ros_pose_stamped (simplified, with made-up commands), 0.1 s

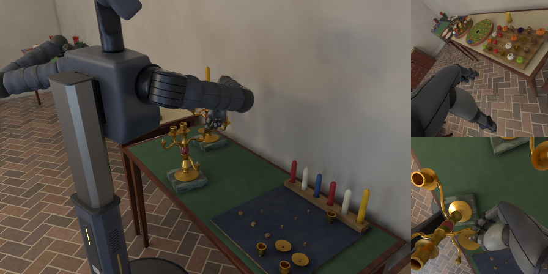R 457 -31 241, -86 -15 -49, 44 26 -86, 0, tips 14 39 124, 23 52 125, 6 50 126, -10 43 56, -22 42 51. L 200 579 423, 0 0 -100, -62 -78 0, 96, tips 15 12 123, 21 -106 124, 4 -106 125, -13 -107 122, -28 -104 102. Camera -570 -929 889, 67 59 -45, 65 -76 -3
right_pose: {position: {x: 0.4569, y: -0.0314, z: 0.2411}, orientation: {x: -0.492, y: -0.709, z: 0.357, w: 0.359}}
right_gripper: {position: 0.0000}
right_thumb: {thumb_x: 0.0142, thumb_y: 0.0386, thumb_z: 0.1239}
right_index: {index_x: 0.0230, index_y: 0.0519, index_z: 0.1249}
right_middle: {middle_x: 0.0058, middle_y: 0.0495, middle_z: 0.1255}
right_ring: {ring_x: -0.0097, ring_y: 0.0434, ring_z: 0.0555}
right_little: {little_x: -0.0219, little_y: 0.0417, little_z: 0.0507}
left_pose: {position: {x: 0.1999, y: 0.5791, z: 0.4232}, orientation: {x: -0.944, y: 0.330, z: -0.001, w: 0.000}}
left_gripper: {position: 0.0960}
left_thumb: {thumb_x: 0.0151, thumb_y: 0.0120, thumb_z: 0.1231}
left_index: {index_x: 0.0211, index_y: -0.1057, index_z: 0.1242}
left_middle: {middle_x: 0.0040, middle_y: -0.1062, middle_z: 0.1253}
left_ring: {ring_x: -0.0125, ring_y: -0.1069, ring_z: 0.1216}
left_little: {little_x: -0.0281, little_y: -0.1044, little_z: 0.1022}

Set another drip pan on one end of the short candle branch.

right_pose: {position: {x: 0.4581, y: -0.0322, z: 0.2410}, orientation: {x: -0.492, y: -0.708, z: 0.357, w: 0.359}}
right_thumb: {thumb_x: 0.0142, thumb_y: 0.0396, thumb_z: 0.1239}
right_index: {index_x: 0.0230, index_y: 0.0509, index_z: 0.1249}
right_middle: {middle_x: 0.0058, middle_y: 0.0485, middle_z: 0.1255}
right_ring: {ring_x: -0.0099, ring_y: 0.0428, ring_z: 0.0556}
right_little: {little_x: -0.0213, little_y: 0.0411, little_z: 0.0515}
left_pose: {position: {x: 0.1999, y: 0.5789, z: 0.4233}, orientation: {x: -0.944, y: 0.330, z: -0.001, w: 0.000}}
